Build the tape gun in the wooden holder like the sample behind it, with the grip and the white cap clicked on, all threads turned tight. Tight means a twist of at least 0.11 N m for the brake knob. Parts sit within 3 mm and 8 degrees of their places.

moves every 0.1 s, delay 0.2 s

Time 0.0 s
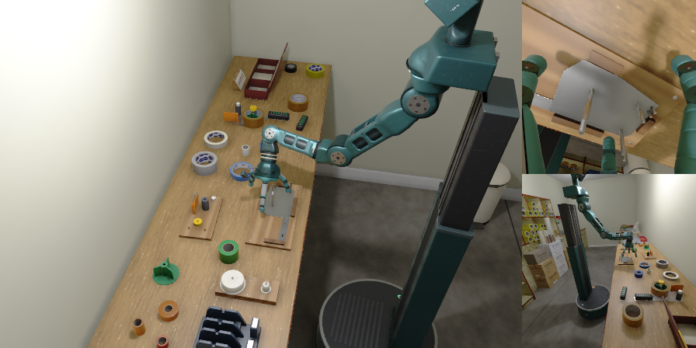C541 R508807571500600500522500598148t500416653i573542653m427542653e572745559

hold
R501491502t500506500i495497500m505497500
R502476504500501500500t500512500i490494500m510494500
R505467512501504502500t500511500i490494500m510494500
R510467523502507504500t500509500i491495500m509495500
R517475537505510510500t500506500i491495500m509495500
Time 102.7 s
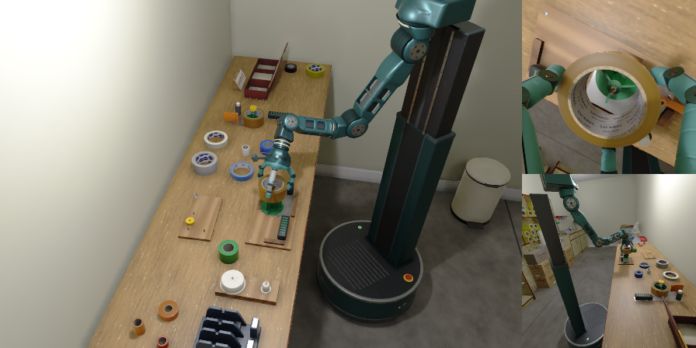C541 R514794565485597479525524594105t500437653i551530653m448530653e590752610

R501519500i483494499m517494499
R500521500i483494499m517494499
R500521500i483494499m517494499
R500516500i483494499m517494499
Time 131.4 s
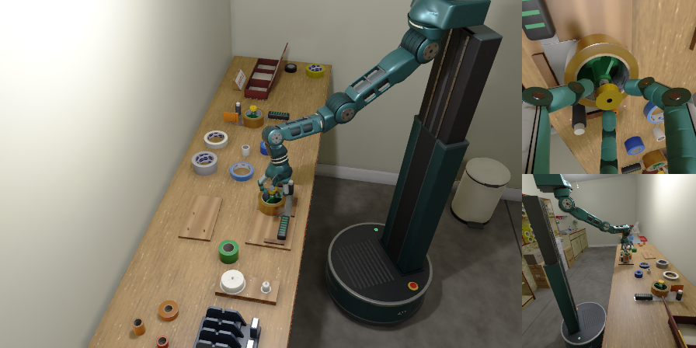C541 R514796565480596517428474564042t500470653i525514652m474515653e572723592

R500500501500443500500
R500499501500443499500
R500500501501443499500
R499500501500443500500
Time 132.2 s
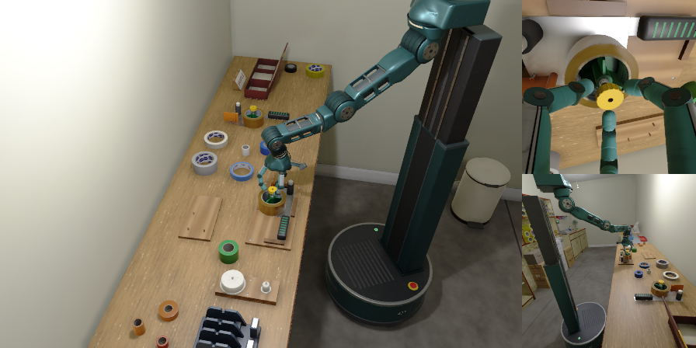C541 R513796566486597478447474419042t500471653i525514652m474515653e571720590

R499500499500443500500
R498500499500443500500
R498500499500443501500
R499500499500443501500
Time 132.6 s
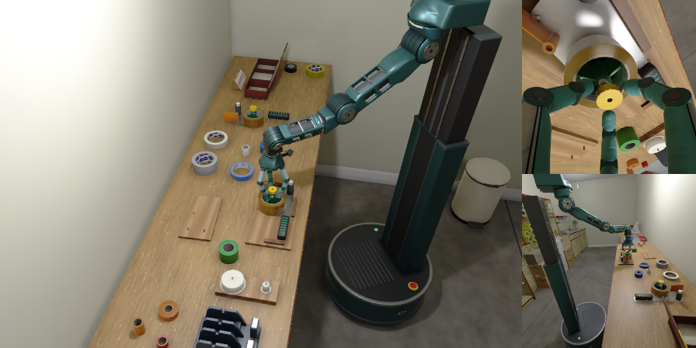C541 R513796566508596475525474407042t500471653i525514652m474515653e572723591

R500501499500444500500
R500500498500444500500
R500500499500443500500
R500500499500448501500
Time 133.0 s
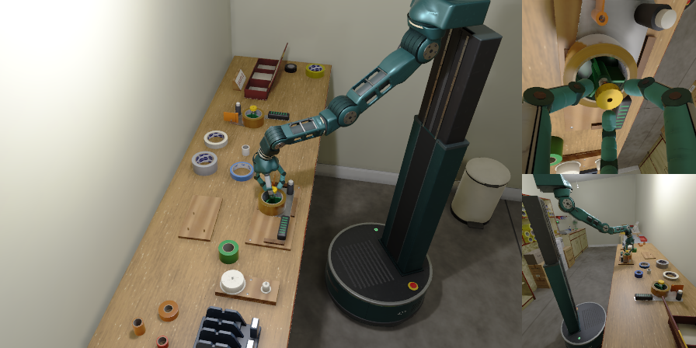C541 R513796565524596489587474458042t500471653i525514652m474515653e574726591

R499500500500469501500
R500500501500490500500
hold
R500500500
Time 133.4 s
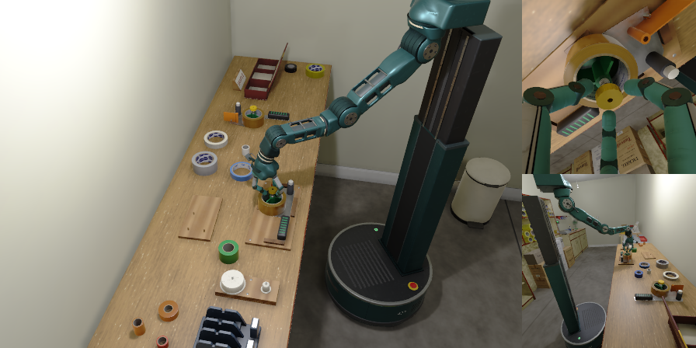C541 R513796565525597507594474523042t500471653i525514652m474515653e575727592

hold
hold
Rt500504500i497498500m503498500
Rt500506500i496498500m505497500
Rt500506500i496498500
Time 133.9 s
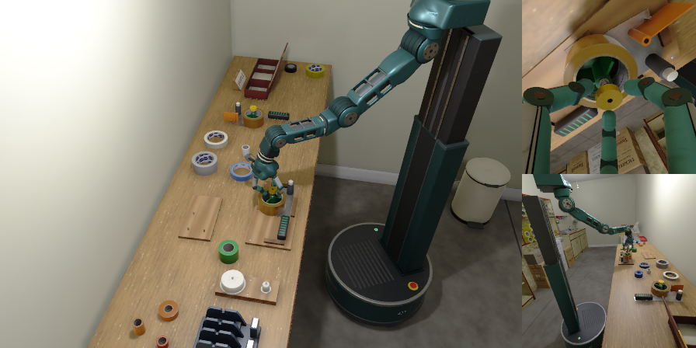C541 R513796565525597507594474524042t500471653i525514652m474515653e575727592

Rt500506500i496498500m505497500
Rt500505500i496498500m505497500
R500500501500503500500t500501499i496498500
R501500502500523500500t500505498i496498498m505497498
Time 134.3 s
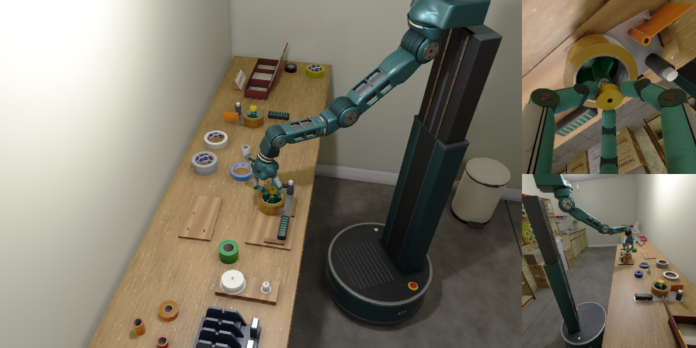C541 R513796565525597507594474524031t500477653i521512652m479512653e575727592

R501500502500545500500t500509496i491495496m510494495
R501500502500555500500t500514494i488493493m514492492
R501500502500557500500t500511495i490494495m511493494
R501500501500557500500t500512495i488493494m513492493
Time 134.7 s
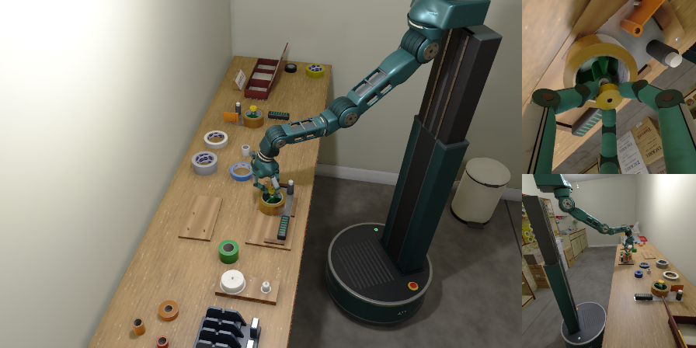C541 R513796565526597495595474481027t500478653i519511652m481511653e575727592

R502499501500557500500t500513494i487492493m514492492
R502499500500557500500i486491492m515491492
R501499500500557500500
R501499499500557500500m514491492
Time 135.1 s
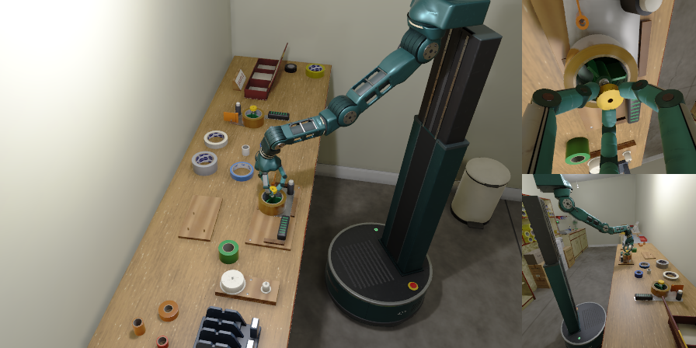C541 R513796566513596477548474416026t500479652i519511652m482510652e574725591

R501499499500557500500
R501499498500557500500
R501499498499557500500
R501499498499557500500
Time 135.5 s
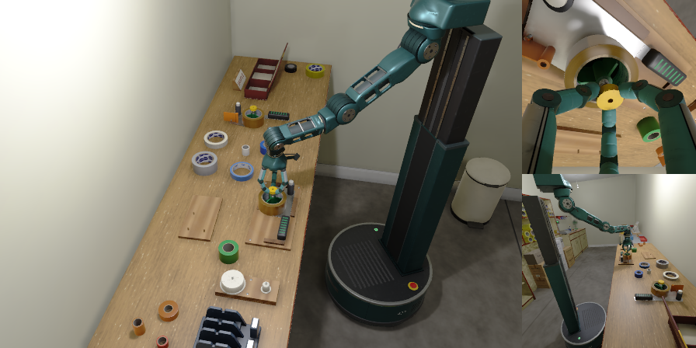C541 R514796566494597475479474406025t500479652i518511652m482510652e572722590

R501499498499557500500
R500499497499557500500
R499499497499556500500
R499499498499556500500
